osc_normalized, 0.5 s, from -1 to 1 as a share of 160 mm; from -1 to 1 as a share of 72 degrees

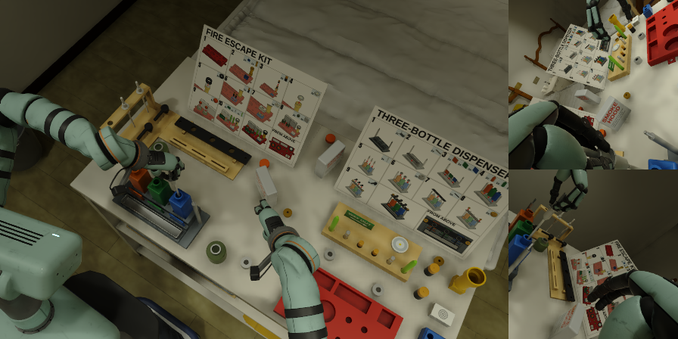R 490 -250 263, 14 16 -98, 63 75 21, 60, tips 12 3 104, 20 75 106, 5 75 105. L 472 11 272, 8 4 -100, -71 70 -2, 4, tips 14 -29 104, 20 -45 105, 5 -46 105. Base. Camera 203 -406 1192, 38 25 -89, 54 -84 0

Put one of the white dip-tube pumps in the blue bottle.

[0.000, 0.000, 0.000, 0.000, 0.000, 0.000, -0.50, 0.000, 0.000, 0.000, 0.000, 0.000, 0.000, 0.000, 0.000, 0.000, -0.001, -0.001, -0.139, 0.000, 0.000, 0.000, 1.00, 0.000, 0.000, 0.000, 0.000, 0.000, 0.000, 0.000, 0.000, 0.000, 0.000, 0.000, 0.000]
